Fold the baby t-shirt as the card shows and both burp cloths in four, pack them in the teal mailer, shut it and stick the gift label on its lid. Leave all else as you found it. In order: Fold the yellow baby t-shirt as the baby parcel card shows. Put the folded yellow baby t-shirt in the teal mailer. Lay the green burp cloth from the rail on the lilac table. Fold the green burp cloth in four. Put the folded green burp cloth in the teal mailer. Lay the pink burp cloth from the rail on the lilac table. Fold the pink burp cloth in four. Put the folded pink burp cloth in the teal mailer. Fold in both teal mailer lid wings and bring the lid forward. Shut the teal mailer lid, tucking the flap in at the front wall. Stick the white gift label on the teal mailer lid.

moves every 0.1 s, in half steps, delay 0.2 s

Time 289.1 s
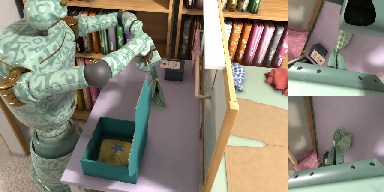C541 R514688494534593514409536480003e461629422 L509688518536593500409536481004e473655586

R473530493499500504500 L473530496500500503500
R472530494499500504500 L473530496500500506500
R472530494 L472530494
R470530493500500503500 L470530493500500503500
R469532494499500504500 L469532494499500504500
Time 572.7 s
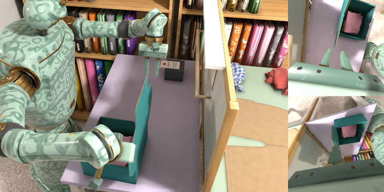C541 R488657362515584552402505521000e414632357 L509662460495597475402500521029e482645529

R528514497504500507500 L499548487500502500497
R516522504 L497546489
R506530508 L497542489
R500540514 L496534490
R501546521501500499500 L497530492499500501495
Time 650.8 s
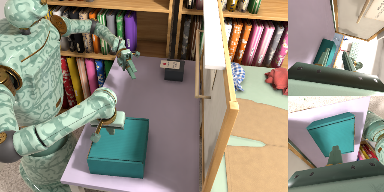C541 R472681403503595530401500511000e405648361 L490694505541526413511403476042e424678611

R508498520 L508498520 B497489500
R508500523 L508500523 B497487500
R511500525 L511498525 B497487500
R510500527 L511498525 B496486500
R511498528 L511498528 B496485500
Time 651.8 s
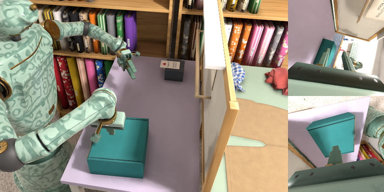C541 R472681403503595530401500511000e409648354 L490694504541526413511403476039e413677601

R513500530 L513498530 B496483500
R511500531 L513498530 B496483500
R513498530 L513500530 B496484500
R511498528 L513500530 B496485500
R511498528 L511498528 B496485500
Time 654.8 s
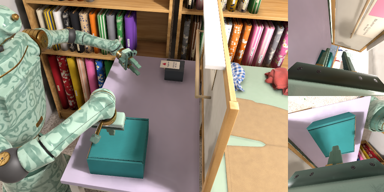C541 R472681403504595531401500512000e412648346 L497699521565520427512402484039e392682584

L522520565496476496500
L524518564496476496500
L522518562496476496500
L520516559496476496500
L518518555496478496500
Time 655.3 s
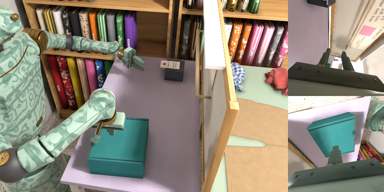C541 R472681403504595531401500512000e412648346 L503703538580514441511401491036e388689581

L520514548496480496500
L518512541499482496500
L515512535499484499500
L515512533499486499500
L515512530500488497500
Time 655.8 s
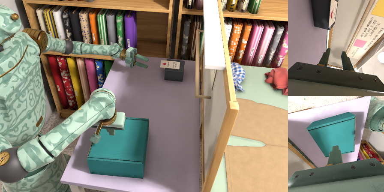C541 R472681403504595531401500512000e412648346 L508708550589511455509401495036e387695577

L517512528500488497500
L517512528499488499500
L520512528499488499500
L518514527500490497500
L518512527500490497500
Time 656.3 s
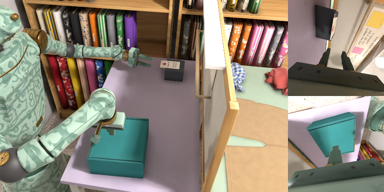C541 R472681403504595531401500512000e412648346 L513711558593509465508400497036e389700573

L518512527499490499500
L518510524499488499500
L517510523500490497500
L516510521500490497500
L514508517499490499500
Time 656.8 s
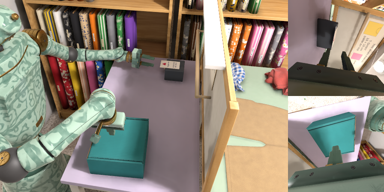C541 R472681403504595531401500512000e412648346 L518714564596506473506400498036e394703568

L513508516499490499500
L510506513499492499500
L508506511500494500500
L506502508500494500500
L503500506499494499500
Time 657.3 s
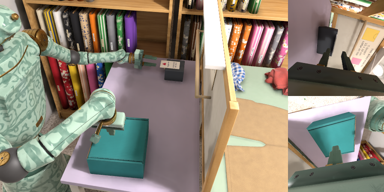C541 R472681403504595531401500512000e412648346 L521717568598505480505400499036e397705565

hold
hold
hold
L500500500501500499497
L503500500
L506500497
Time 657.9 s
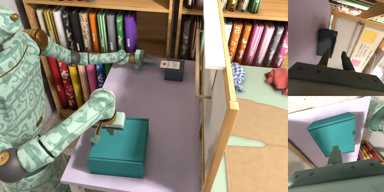C541 R472681403504595531401500512000e412648346 L522717569598504483504400500036e397706564

L507502496
L508502494500500500497
L508502494
L508502494500500497500
L508502494
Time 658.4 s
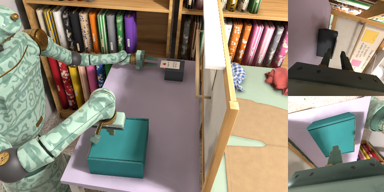C541 R472681403504595531401500512000e412648346 L524717568598504483504400499030e400707562

L510500496
L510500496500500500497
L511500497
L511500497
L511500497e511498497
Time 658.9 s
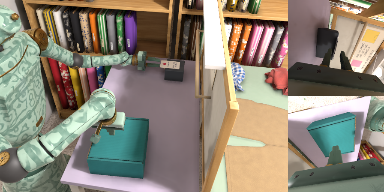C541 R472681403504595531401500512000e412648346 L526718567598503483503400499027e403707559

L510500499500500500497e511498497
L510498499e511498494
L508498497e513498493
L510500499500498497497e513498493
L510500499e511498494
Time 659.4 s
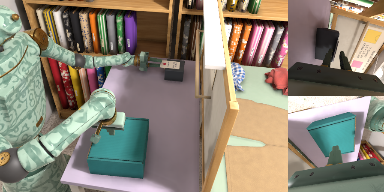C541 R472681403504595531401500512000e412648346 L529718566598503482503400499024e406707557

L507500499e508498494
L504498499e507498496
L501498499e506498497
Le503500500
hold
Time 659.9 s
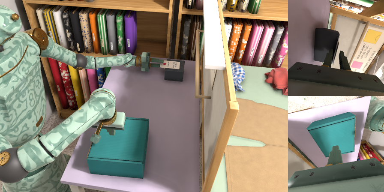C541 R472681403504595531401500512000e412648346 L532718566599501483501400499021e408706556

hold
hold
L499498501500500500494
hold
hold
hold
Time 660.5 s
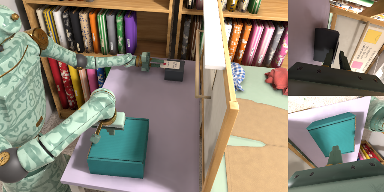C541 R472681403504595531401500512000e412648346 L532718566599502483501400499015e408706556

L500498500500500500495
hold
hold
hold
L499500499500500500497
hold
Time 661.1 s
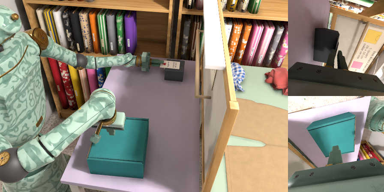C541 R472681403504595531401500512000e412648346 L532718566599502483501400499010e408706556

hold
L499498501
L499498501500500500497
hold
hold
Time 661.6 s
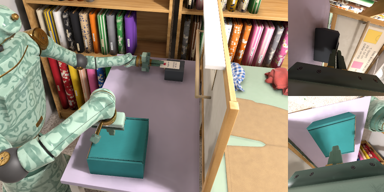C541 R472681403504595531401500512000e412648346 L532718565599502483502400499000e408706556

hold
hold
hold
hold
hold
hold
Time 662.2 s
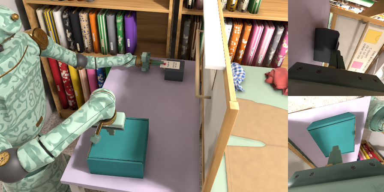C541 R472681403504595531401500512000e412648346 L532718565599502483502400499000e408706556

hold
L497498500
L497496500
L494494500
L493492501
L490492501
L493490501
L494490500
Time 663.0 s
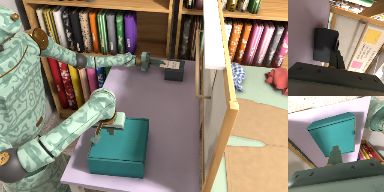C541 R472681403504595531401500512000e412648346 L531717566599502483502400499000e407706558

L493490501
L492490500
L492490500
L492490500
L492490503
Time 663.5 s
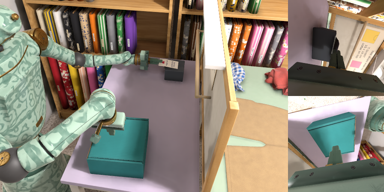C541 R472681403504595531401500512000e412648346 L529715566599502483502400499000e404706560

L492490503
L493490501
L492490500
L492490500
L493490501
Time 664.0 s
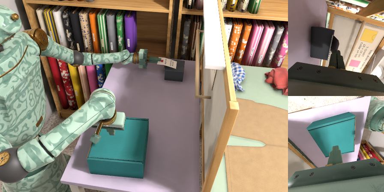C541 R472681403504595531401500512000e412648346 L527713566599502483502400499000e402705563

L494492503
L494492500
L494492500
hold
hold
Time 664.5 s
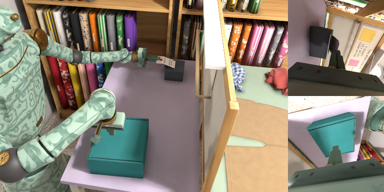C541 R472681403504595531401500512000e412648346 L526711566599502483502400499000e400704565

hold
L497494500
L496488499
L492482497
L487476496500502500500
L484470496
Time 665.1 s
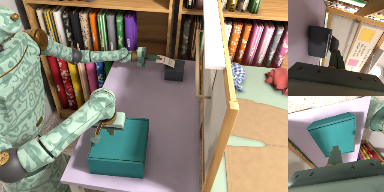C541 R472681403504595531401500512000e412648346 L525709566599502483502400499000e399703567

L484466496
L483468494
L483468491
L483472491499500499500
L484478490
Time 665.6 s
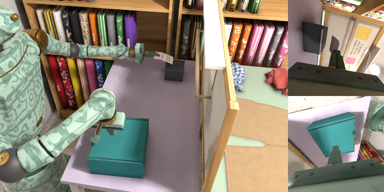C541 R472681403504595531401500512000e412648346 L521702565598502483502400499000e394696575

L484484487
L484486484
L484488479
L485488473
L483490469500502500500
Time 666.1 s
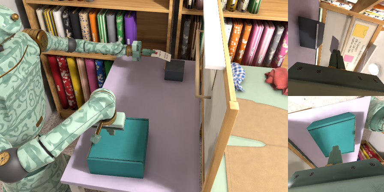C541 R472681403504595531401500512000e412648346 L517697562599501483501400500000e391690580

L482488465
L482488459
L482488453
L480490449
L479492448
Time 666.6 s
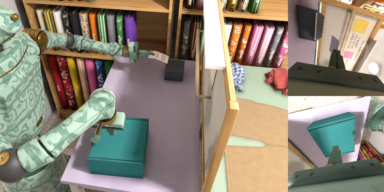C541 R472681403504595531401500512000e412648346 L513695553598501482501400500000e390684584

L477492446
L479492445
L479492442
L479494439
L478494438e511516489
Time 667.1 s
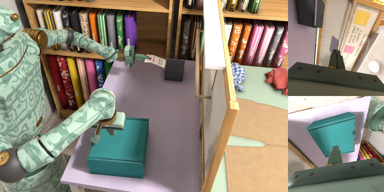C541 R472681403504595531401500512000e412648346 L508693539598501482501400500000e392680585

L478494438e511522486
L478494438e513524484
L479494439e514528480
L479496439
L478496441
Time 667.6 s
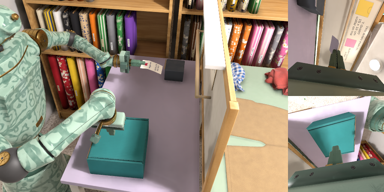C541 R472681403504595531401500512000e412648346 L502691523598501482501400500000e395686581

L478498443
L479498445
L479498445
L479498445500500500500
L478500443
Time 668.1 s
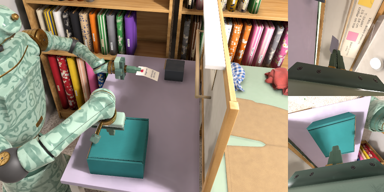C541 R472681403504595531401500512000e412648346 L496691508598501482501400500000e399694575

L478500443
L478500443
L478500441500498500500
L476500439
L476500439
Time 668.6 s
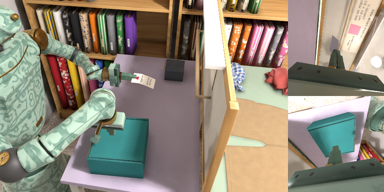C541 R472681403504595531401500512000e412648346 L491691494598501483501400500000e402704564

L478498441
L478498441
L476500439
L476500439500498500500
L478500441
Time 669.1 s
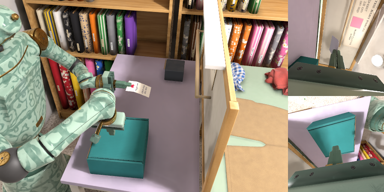C541 R472681403504595531401500512000e412648346 L485691478599501484501400500000e403714548

L478500441
L479500442
L479500442
L478498443500500500500
L479498445500498500500
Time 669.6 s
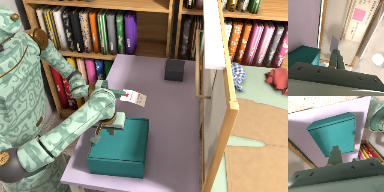C541 R472681403504595531401500512000e412648346 L479691462599501484501400500000e403720532

L480500446
L482500450
L482500453
L483500455
L485500453500500500500
